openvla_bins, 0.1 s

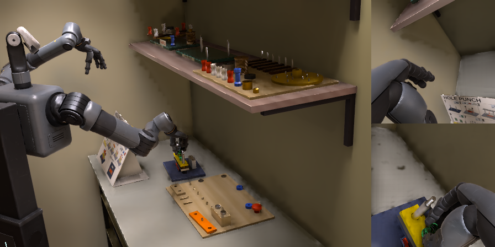R -35 138 2219, 3 94 35, 72 -26 64, 13, tips 16 32 124, 25 60 125, 6 62 124, -14 43 57. L -438 -264 2138, 7 94 33, -49 32 -81, 96, tips 17 13 122, 29 -106 123, 6 -107 125, -18 -107 121. Base. Camera 1779, -7 -94 -33

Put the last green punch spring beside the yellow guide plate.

128 129 129 128 128 128 0 128 128 128 128 128 128 128 128 128 128 128 128 128 128 128 128 128 128 255 128 128 128 128 128 128 128 128 128 128 128 128 128 128 128
